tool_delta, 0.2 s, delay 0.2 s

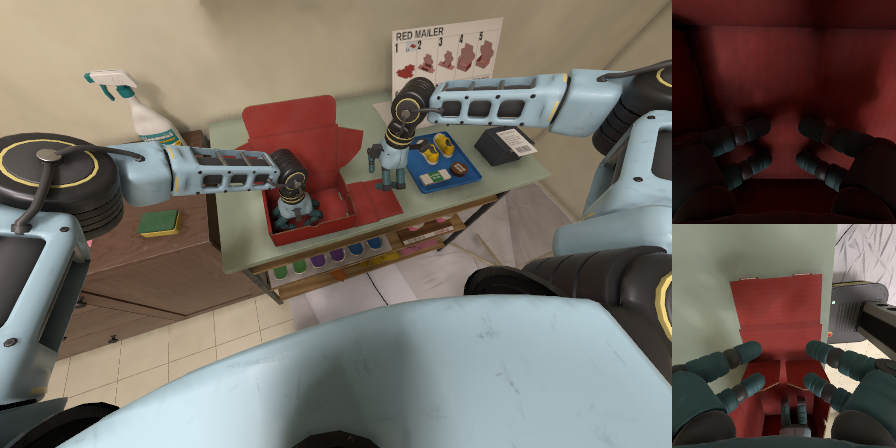R 133 471 399, -9 100 -2, 22 0 -97, 38, tips 19 -27 112, 19 27 112, -19 27 111, -19 -27 112. L -91 577 324, 0 100 0, 96 0 29, 23, tips 19 20 109, 19 -19 109, -19 -19 109, -19 20 109. Base. Head -17 61. Camera 572, 3 87 49, 100 -3 0

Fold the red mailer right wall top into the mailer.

R541496498501496430501t500500500i500500500m500500500r500499500 L500499510500500500509t500503502i500495504m500496504r500503503 B500500500 E501500
